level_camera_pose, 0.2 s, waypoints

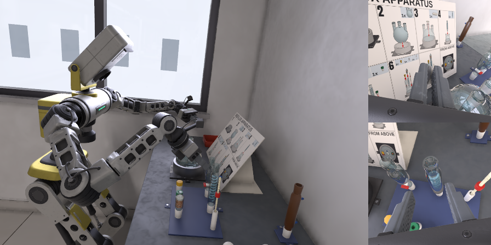R 93 365 753, 64 71 29, 41 0 -91, 46. L 122 362 1227, 72 24 -65, -66 -5 -75, 8. Base. Camera 579, 3 29 96, 100 -9 0
R523591438564571529541500409046 L530590557572524435434495425008 B500500500

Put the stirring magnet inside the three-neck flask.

R528597438560575528542500409046 L526589545569510428428497430000
